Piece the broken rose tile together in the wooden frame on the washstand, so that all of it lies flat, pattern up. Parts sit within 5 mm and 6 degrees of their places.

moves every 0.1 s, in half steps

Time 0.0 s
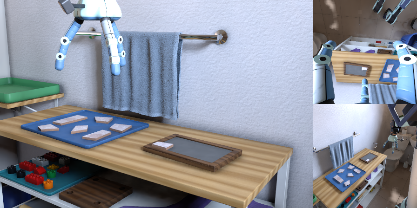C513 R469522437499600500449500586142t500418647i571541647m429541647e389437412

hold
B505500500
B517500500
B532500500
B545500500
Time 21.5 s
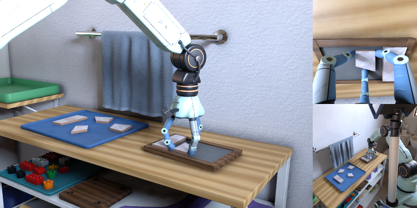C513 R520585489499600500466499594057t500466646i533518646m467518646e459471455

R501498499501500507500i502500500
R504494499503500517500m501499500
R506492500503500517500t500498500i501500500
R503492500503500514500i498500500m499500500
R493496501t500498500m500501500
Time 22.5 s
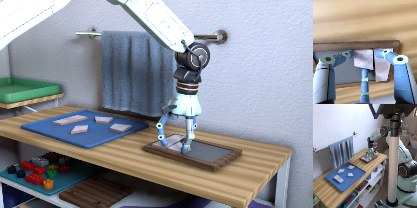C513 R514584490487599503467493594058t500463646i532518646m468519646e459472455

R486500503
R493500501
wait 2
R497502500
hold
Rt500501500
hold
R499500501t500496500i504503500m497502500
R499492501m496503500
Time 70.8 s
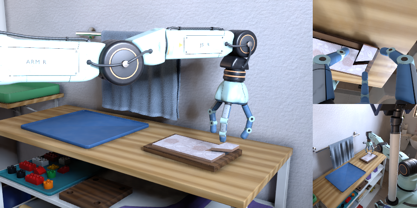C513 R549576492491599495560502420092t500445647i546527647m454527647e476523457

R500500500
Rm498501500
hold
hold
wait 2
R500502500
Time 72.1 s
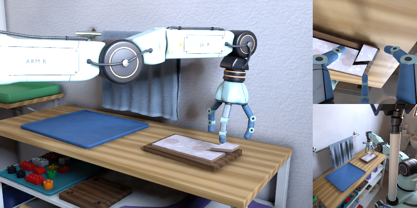C513 R549577492491599495562502421103t500440646i551530647m448530647e476522458

R501498501501484501500e496460501
R500498500503480500500e499444501
R496498499503478500500
R487500496501476501500
R486496495503474500500
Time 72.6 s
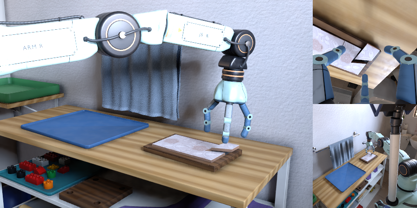C513 R548576491491600495576504436104t500440646i551530647m448530647e475507457

R480500492501476501500
R479498490501482501500
R484500493501488501500
R493500496500494500500
R497500500500498500500
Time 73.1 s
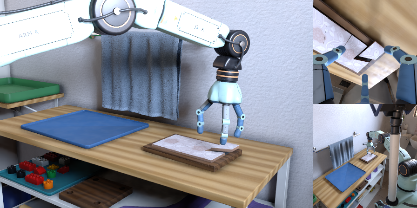C513 R544576490491600495584505446104t500440646i551530647m448530647e472495456

hold
hold
hold
R500510500e499512499
R500520503
R500526503
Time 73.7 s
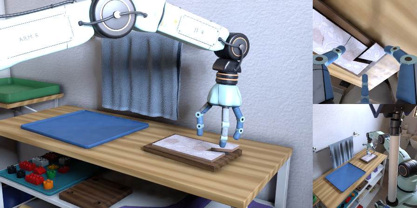C513 R543579490491599495584505446104t500440646i551530647m448530647e472497457

R503524503501502499500
R501522501
R499510499
R493504496
R489500494
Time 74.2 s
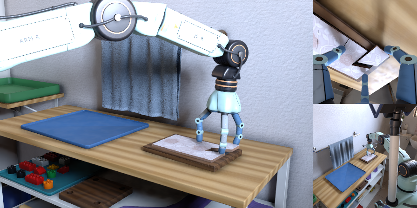C513 R543583490492600496583505445104t500440646i551530647m448530647e473497457

R484500493
R483500492
R483500492
R484500490
R486500492
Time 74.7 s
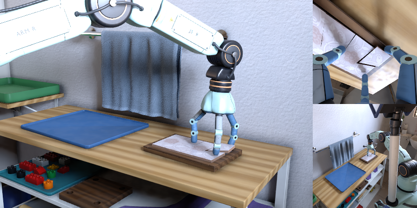C513 R539583488492600496583505445104t500440646i552530647m448530647e470490456

R486500492
R489500494
hold
hold
hold
hold
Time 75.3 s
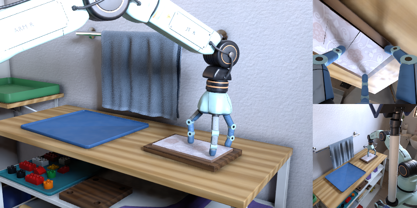C513 R537583487492600496583505445104t500440646i552530647m448530647e469487455

R500490500t500504500i497498500m503498500
R500480500t500508500i492495500m508495500
R499468499501500499500t500503500i498498500m503498500
R496458499501500496500t500498500i501500500m499500500
R490446496503500494500
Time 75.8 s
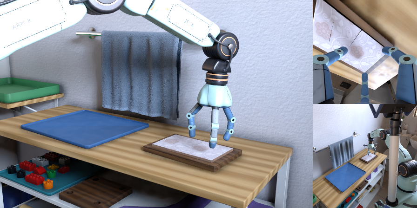C513 R536576486493600497583504445095t500444646i548528647m452528647e467482454

R480438492503500494500
R467440485503500494500i501501500m499501500
R460448481503500494500
R464462482503500494500
R473476488
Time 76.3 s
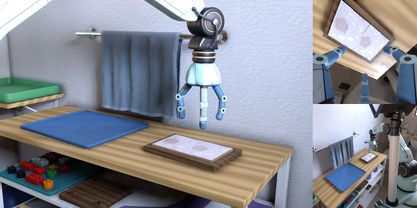C513 R529562483499600500584500445099t500442646i550529647m450529647e457464450

R484488493
R494496497500500500500
hold
hold
R500500500
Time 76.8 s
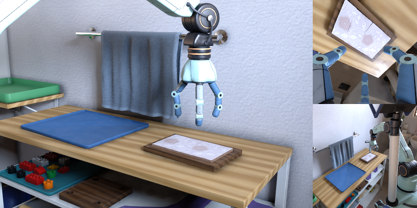C513 R527560482500600500584500445099t500442646i550529647m450529647e455462449

hold
hold
hold
hold
hold
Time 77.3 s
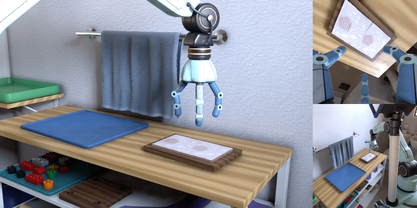C513 R527560482500600500584500445099t500442646i550529647m450529647e455462449

done
